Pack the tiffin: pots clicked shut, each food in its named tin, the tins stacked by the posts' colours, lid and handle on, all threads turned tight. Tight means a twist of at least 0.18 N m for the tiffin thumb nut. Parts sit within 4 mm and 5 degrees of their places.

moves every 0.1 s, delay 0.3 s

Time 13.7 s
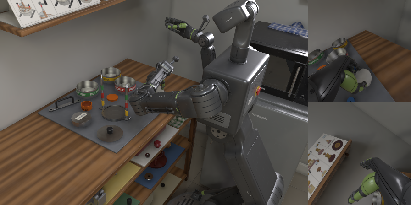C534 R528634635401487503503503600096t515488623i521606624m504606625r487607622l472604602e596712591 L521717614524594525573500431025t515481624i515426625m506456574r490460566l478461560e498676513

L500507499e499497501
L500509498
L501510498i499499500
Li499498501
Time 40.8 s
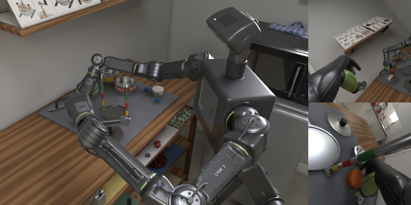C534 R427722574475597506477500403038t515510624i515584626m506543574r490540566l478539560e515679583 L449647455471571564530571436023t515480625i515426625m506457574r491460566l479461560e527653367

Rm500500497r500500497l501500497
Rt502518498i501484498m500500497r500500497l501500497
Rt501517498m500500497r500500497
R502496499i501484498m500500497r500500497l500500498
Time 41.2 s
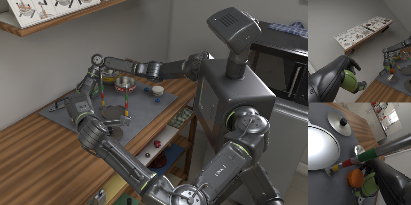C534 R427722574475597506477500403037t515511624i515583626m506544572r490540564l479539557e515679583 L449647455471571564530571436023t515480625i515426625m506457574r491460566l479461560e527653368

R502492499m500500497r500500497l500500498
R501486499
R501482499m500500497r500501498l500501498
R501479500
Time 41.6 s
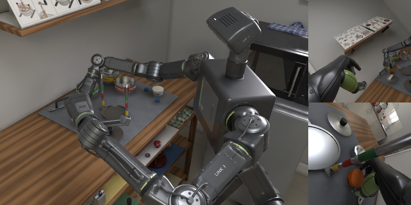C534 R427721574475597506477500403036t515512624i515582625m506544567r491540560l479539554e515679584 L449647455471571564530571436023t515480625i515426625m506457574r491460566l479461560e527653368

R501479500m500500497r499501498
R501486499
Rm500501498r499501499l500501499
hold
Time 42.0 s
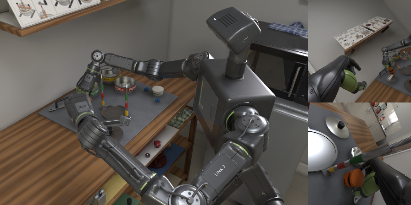C534 R427714574475597506477500403036t515512624i515582625m506544565r491540558l479540552e514676585 L449647455471571564530571436023t515480625i515426625m506457574r491460566l479461560e527653367

hold
R501509499501500500500r500502499l500501499
R501519499
R501519499501500500500
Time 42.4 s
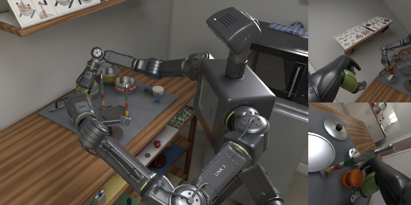C534 R427712574475597506477500403037t515512624i515582625m506545562r490541557l478541551e514676585 L449647455471571564530571436023t515480625i515426625m506457574r491460566l479461560e527653367

R501512499501500501500
R502507499
R502505499
R501504499
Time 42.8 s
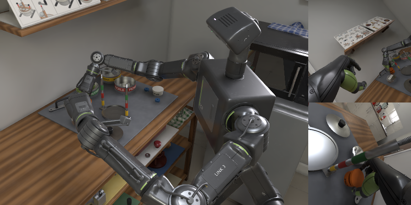C534 R427720574475596507477501403037t515512624i515582625m506545562r490543556l478542550e514678584 L449647455471571564530571436023t515480625i515426625m506457574r491460566l479461560e527653367

R501503499t500513499i501488499
R501501499t500504500i500496500
Rt500499500i500501500
Rt500497500i500503500
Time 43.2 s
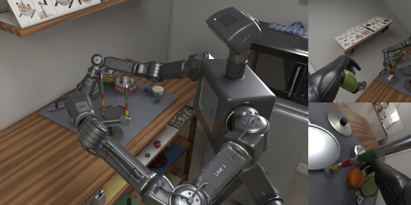C534 R427722574474596507477501403037t515512624i515583625m506545562r490543556l478542550e515679583 L449647455471571564530571436023t515480625i515426625m506457574r491460566l479461560e527653367

Rt500497500i500503500
hold
Rt500498500m500499503r500499502l500499501
Rm500499507r500497503l501498505
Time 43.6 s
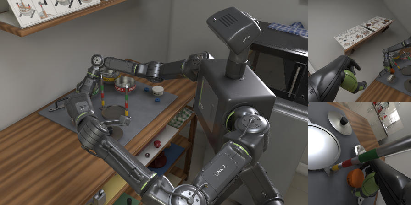C534 R427722574474596507477501403042t515508624i515586625m506545562r490543556l478542550e515679583 L449647455471571564530571436023t515480625i515426625m506457574r491460566l479461560e527653368

Rm500498507r500498506l500499504
Rm500500506r500499504l501498504
Rm500500505l500499504
Rm500501504r500500502l501499504
R501494499r500500502
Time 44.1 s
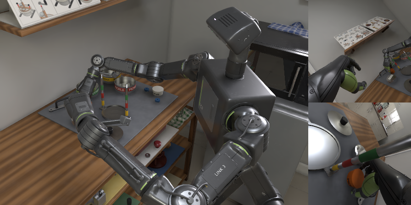C534 R427722574474596507477501403042t515507624i515586625m506543569r490540560l478540555e515679583 L449647455471571564530571436023t515480625i515426625m506457574r491460566l479461560e527653367

R502490499r500500502
R502489500r500500502l500500501
R501489499t500505500i500494500r500500503
R501492499500500501500t500511500i500488500
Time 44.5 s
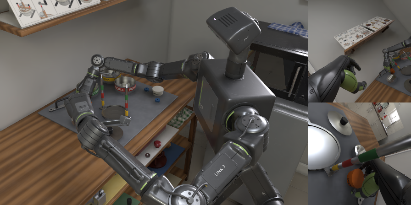C534 R427721574474596507477501403043t515507624i515586625m506544574r490540563l479539559e515679584 L449647455471571564530571436023t515480625i515426625m506457574r491460566l479461560e527653367

R502496499501500502500t500511500i500488500
R502497499501500502500t500510500i500495500
R502497499500500502500t500502500i500496500
R502498500500500502500t500502500
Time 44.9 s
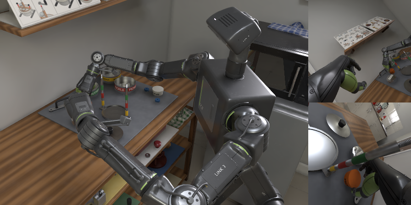C534 R427718574474596507477501403032t515514625i515578625m506544574r490540566l478539559e515678584 L449647455471571564530571436023t515480625i515426625m506457574r491460566l479461560e527653367

R502498500500500503500i500496500
Rt501513497i502486497m500500498r500500498l500500499
R501498499500500502500t501505499i501494499m500500501r500500499l501500500
R501497499500500502500t500499500i500503500m500500501r500499500
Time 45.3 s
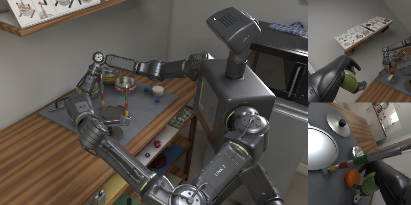C534 R427717574471595508477501403024t515519625i515573625m506544574r490540566l478539559e517679586 L449647455471571564530571436023t515480625i515426625m506457574r491460566l479461560e527653367

R502498499500500502500r500500501l500500501
R502501499i499505501
R502504499500500501500
R501506499
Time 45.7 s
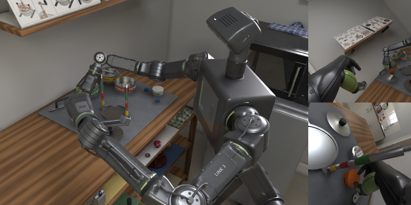C534 R427717574468594508477500403018t515524624i516569625m506544574r490540566l479539559e518680586 L449647455471571564530571436023t515480625i515426625m506457574r491460566l479461560e527653367

R501506499
R501507499t500501500
R501510499
R501512500
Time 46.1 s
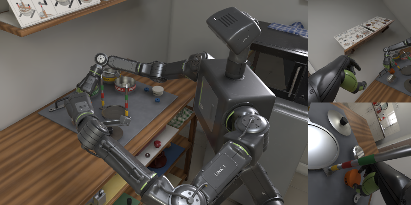C534 R427719574466594508477500403022t515521624i515572625m506544574r490540566l478539560e519681586 L449647455471571564530571436023t515480625i515426625m506457574r491460566l479461560e527653367

R501513500
R501515500
R501516500t502503500i501502501
Rt502504500
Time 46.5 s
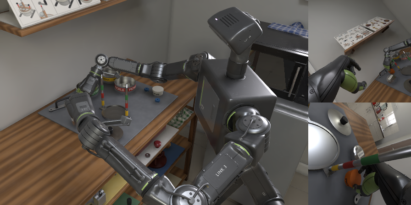C534 R427719574465593507477499403023t514520624i515571625m506544574r490540566l478539560e519681585 L450646455471571564529571436023t515480625i515426625m506457574r491460566l479461560e527654368

hold
Rt502505500
hold
R501515501t502506500i501503502
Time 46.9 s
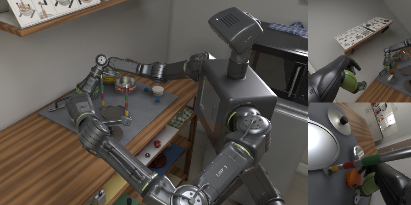C534 R427720574464593506477498403023t514519625i514571625m506544574r490540566l478539560e519681585 L450646455471571565529571436023t515480625i515426625m506457574r491460566l479461560e527654368

R501509501e500498501
R502503500i502503501
R501499500t503505499i502503501
R501495499t502504499
R502492498i501501500
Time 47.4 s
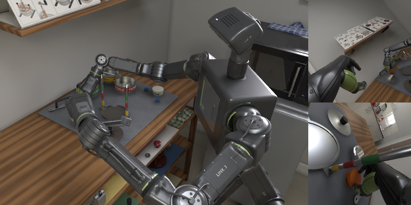C534 R427719574465594507477498403021t515522625i515573626m506544574r490540566l478539560e519680586 L449647455471571564530571436023t515480625i515426625m506457574r491460566l479461560e527654368

R503491498i500499499
R502493499t499498500i499498499
R502496500t499496500
Ri499499500
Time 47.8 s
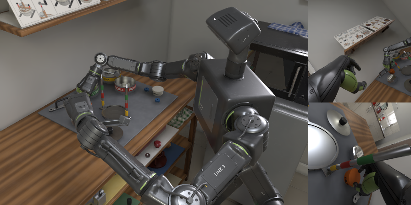C534 R427717574467594508477500403018t517525624i516574626m506544574r490540566l478539560e519679587 L449647455471571564530571436023t515480625i515426625m506457574r491460566l479461560e527653367

Rt499498500
R501497499500500499500t499493500i499506500
R505490498499500495500t499482501i499517500
R508484498498500492500i500516500
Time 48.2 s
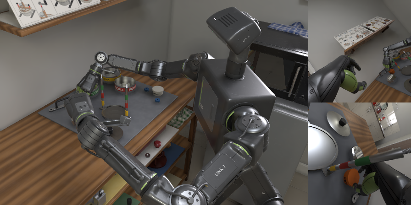C534 R427717574467594508477500403021t516522624i515573626m506544574r490540566l478539560e519679587 L449647455471571564530571436023t515480625i515426625m506457574r491460566l479461560e527653367

R507487499499500494500t500489500
hold
hold
hold
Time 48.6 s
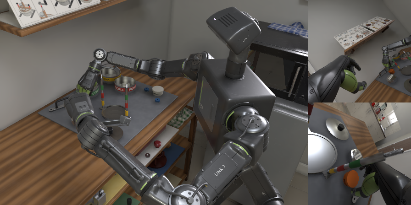C534 R430712574474597506477500403046t515505625i515589626m506544574r490540566l478539560e517676587 L449647455471571564530571436023t515480625i515426625m506457574r491460566l479461560e527653367

Rt500499500
hold
R501499498
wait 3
R499506498
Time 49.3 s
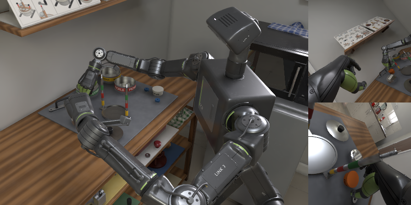C534 R430712574475597506477500403048t515504625i515590626m506544574r490540566l478539560e517676587 L449647455471571564530571436023t515480625i515426625m506457574r491460566l479461560e527653367

R497513497
R496518497
R496518499t500505500i500495500
R497514500t500511500i500489500
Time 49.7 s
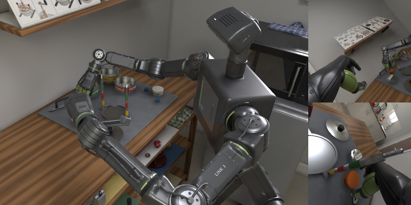C534 R429716573475597506477500403048t515503625i515590626m506544574r490540566l478539560e516677586 L449647455471571564530571436023t515480625i515426625m506457574r491460566l479461560e527653367

R499507500t500511500i500489500
R500502499t500510500i500495500
Rt500501500i500498500
Rt501507499i501491499m500500497r500500497l501501498
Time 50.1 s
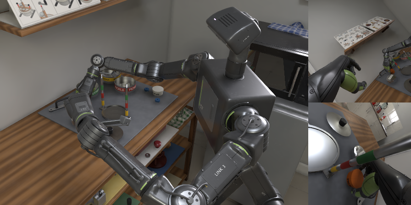C534 R427722573475597506477500403038t515510625i515583626m506544574r490540566l478539560e514679583 L449647455471571564530571436023t515480625i515426625m506457574r491460566l479461560e527653367

Rt501513499i501485499
Rt501515499m500500497r500500497l501500497
Rt501517498i501483498m500500497r500500497l501500497
Rt501518498m500500497r500500497
R502495499m500500497r500500497l500500498
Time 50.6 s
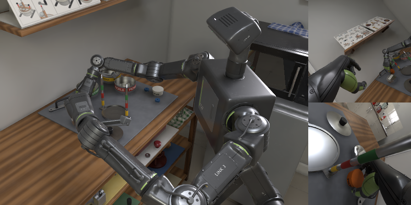C534 R427722573475597506477500403037t515511624i515581626m506544571r490540563l479540558e514679583 L449647455471571564530571436023t515480625i515426625m506457574r491460566l479461560e527653368

R501491499t501517498m500500497r500500497l500500498
R501486499
R501482499m500500497r500501497l500501498
R502479499
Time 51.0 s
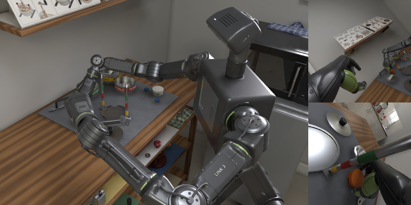C534 R427720573475597506477500403036t515511624i515581625m506544567r490540559l479540554e514678583 L449647455471571564530571436023t515480625i515426625m506457574r491460566l479461560e527653368

R502479499t500517498m500500497l500501498
R502486500
Rm500501498r499501499l500501499
R501498499
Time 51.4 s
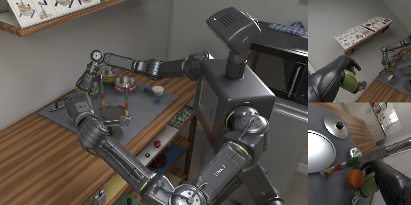C534 R427713573475597506477500403036t515511624i515581625m506544564r490541557l479541552e514676585 L449647455471571564530571436023t515480625i515426625m506457574r491460566l479461560e527653367

hold
Ri502483498r500502499
hold
R502492505
R504483514500502500500
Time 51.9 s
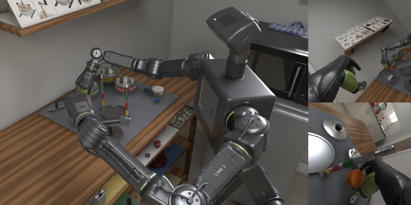C534 R427712573475597506477500403037t515511624i515581625m506545563r490542556l478542551e514676585 L449647455471571564530571436023t515480625i515426625m506457574r491460566l479461560e527653367

R509477525500504500500
R515476534500505500500
R521478539500506500500
R527482540500506500500
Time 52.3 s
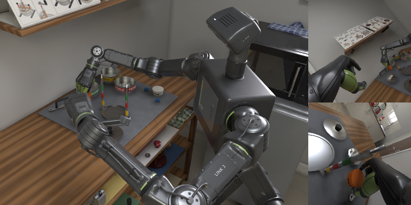C534 R428708577475597506475500403037t515511624i515581626m506545563r490543556l478542551e515673587 L449647455471571564530571436023t515480625i515426625m506457574r491460566l479461560e527653367

R531487539500506500500
R534491538500507500500
R536495535500507500500
R538497532500507499500
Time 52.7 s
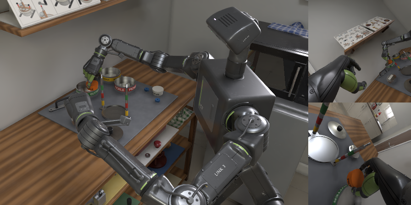C534 R437700595476597509467500406037t515511624i515581626m506545563r490543556l478542551e525669597 L449647455471571564530571436023t515480625i515426625m506457574r491460566l479461560e527653367

R538500529500506499500e535498513
R538504528500506500500e532508507
R539508526500507500500
R539510524500507499500
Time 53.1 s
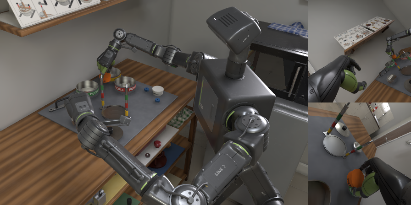C534 R454699612477597511456500410037t515511624i515581626m506545563r490543556l478542551e541666605 L449647455471571564530571436023t515480625i515426625m506457574r491460566l479461560e527654367

R534512520500506499500
R525515514500505499500
R516513508
R507506502
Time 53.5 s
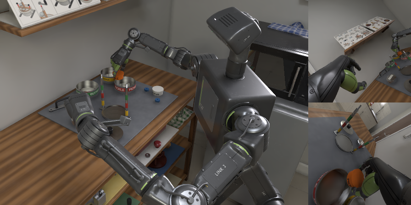C534 R468702621478597512449499414037t515511624i515581626m506545563r490543556l478542551e553674605 L449647455471571564530571436023t515480625i515426625m506457574r491460566l479461560e527654368

hold
hold
R502498499500501500500
hold
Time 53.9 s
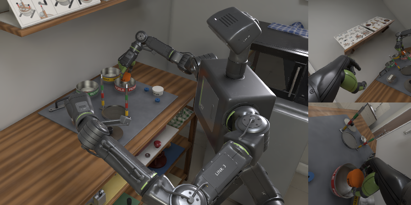C534 R474707624479597513446499416037t515511624i515581626m506545563r490543556l478542551e556676604 L449647455471571564530571436023t515480625i515426625m506457574r491460566l479461560e527654368

hold
R501506499
R501513499
R501520499
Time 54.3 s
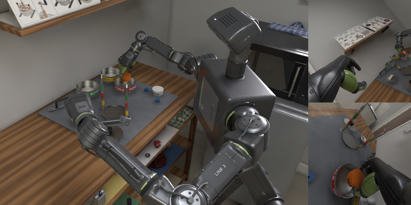C534 R474707624479597513445499416037t515511624i515581626m506545563r490543556l478542551e556677604 L449647455471571564530571436023t515480625i515426625m506457574r491460566l479461560e527654368

R501523499
R502520499
R501513499
R501508499
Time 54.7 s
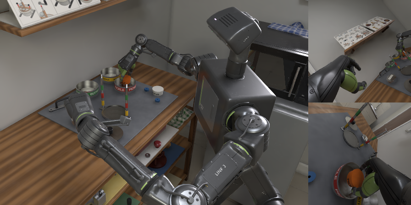C534 R474714624479597513445499416037t515511624i515581626m506545563r490543556l478542551e557680602 L449647455471571564530571436023t515480625i515426625m506457574r491460566l479461560e527654368

R501505499t501513499i500487499
Rt500504500i500496500
Rt500499500i500501500
Rt500497500i501503500
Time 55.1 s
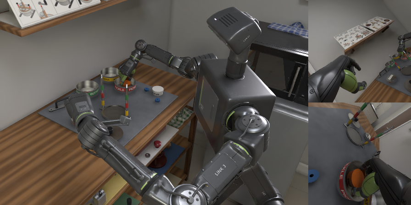C534 R474720624479597513445499416037t515511624i515581626m506545563r490543556l478542551e557682601 L449647455471571564530571436023t515480625i515426625m506457574r491460566l479461560e527654368

Rt500495500i500505500
hold
Rt500498500m500499503r500499502l500499501
Rm500499507r500496503l500498504
